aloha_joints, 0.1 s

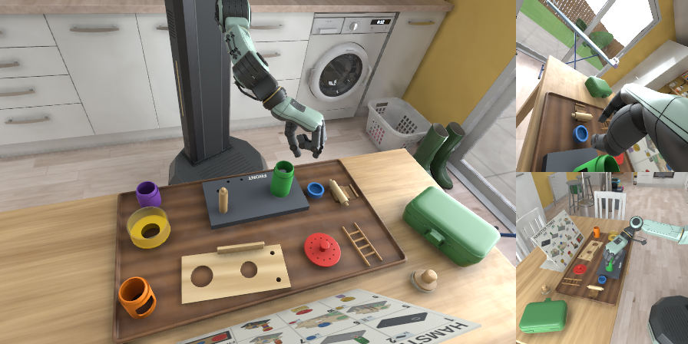R joints 29 9 87 45 -67 -73, 624 -127 144, 30 2 -95, 79 55 27, 16, tips 20 32 149, 20 81 150, 8 53 90, -13 48 80. Torso joints 768. Base. Camera 949 -625 659, -49 48 -73, 63 77 9
[0.508, 0.154, 1.515, 0.794, -1.161, -1.276, 0.14, 0.020, 0.032, 0.149, 0.020, 0.081, 0.150, 0.008, 0.053, 0.090, -0.013, 0.048, 0.080, 0.768, 0.000, 0.000, 0.000]

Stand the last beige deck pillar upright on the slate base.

[0.420, 0.197, 1.421, 0.776, -1.137, -1.488, 0.14, 0.020, 0.032, 0.149, 0.020, 0.081, 0.150, 0.008, 0.053, 0.089, -0.013, 0.049, 0.080, 0.768, 0.000, 0.000, 0.000]
